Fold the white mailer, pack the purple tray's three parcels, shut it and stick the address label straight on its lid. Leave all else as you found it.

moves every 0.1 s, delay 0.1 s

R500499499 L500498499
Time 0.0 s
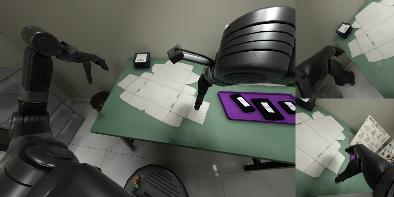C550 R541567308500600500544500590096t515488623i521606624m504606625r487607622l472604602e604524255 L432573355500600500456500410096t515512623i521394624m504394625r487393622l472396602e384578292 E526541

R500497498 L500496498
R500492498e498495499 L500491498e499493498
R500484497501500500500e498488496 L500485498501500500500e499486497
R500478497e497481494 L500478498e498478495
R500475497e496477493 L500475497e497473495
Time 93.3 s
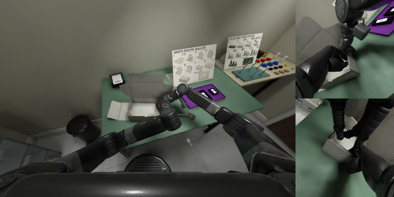C552 R528655348496600500400496499004t516538623i519557624m505557624r488557620l473557610e597598289 L527634330500598518502518402009t516452623i521406628m504451625r487433621l472429610e456620278 E500552

Lm500499500r500505500l500505500
L497501500499503500500i500495498r500505500l500506500
L495503502498506500500t500494498m501502499r500492500l500493500e487497508
L494503502498506500500t502481491i500503500m501506497e487496509
Lt503471483i500510501m501509495
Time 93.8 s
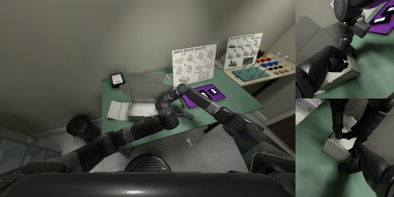C552 R528655348496600500400496499004t516538623i519557624m505557624r488557620l473557610e597598289 L526635330500599516497516401011t516454623i521406628m504450625r487434622l472432610e453620280 E500552

Lt502479488i500507501m500507496
Lt499498499i500496499m500501499
Lt497514508i500487498m500496502
Lt497519510i501484497m500495503
Lt499506504i500494499m500499501
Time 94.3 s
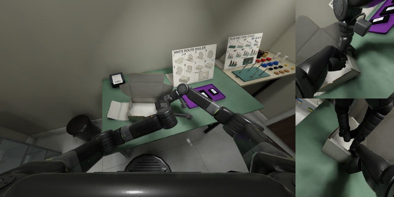C552 R528655348496600500400496499004t516538623i519557624m505557624r488557620l473557610e597598289 L525635330501599515495515401000t518439616i520410628m505455622r487428622l472426610e452620281 E500552

L498498498t499507503i500494498m500498501
L498498498t498509503i500492498m500497502
hold
hold
hold
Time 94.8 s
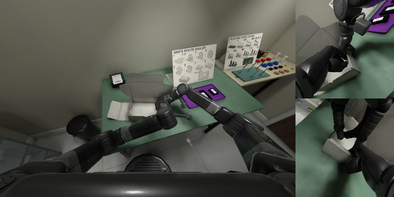C552 R528655348496600499400496499004t516538623i519557624m505557624r488557620l473557610e597598289 L525635330501599515495515401007t517451622i521404627m505453624r487428622l472426610e451620281 E500552

Rt502522491i501481491m500491495r500498500
hold
hold
Ri503480491r500497499 L500501500
L500505500
L500508500
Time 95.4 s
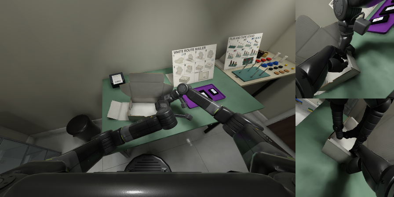C552 R528655348496600499400496499004t515538623i518556624m505556623r488556621l473557610e597598289 L525635330501599515495515401009t517451622i521403627m505453624r487428622l472426610e451620280 E500552

Rt500523490i497484492 L499509500
Rt499524490i496486493m500493496 L498509499
L498510499499500500500t499501500i500501500m500499500
Ri498483492 L497514500t500489495i500508502m500503498
L498511500t501487494i500509502
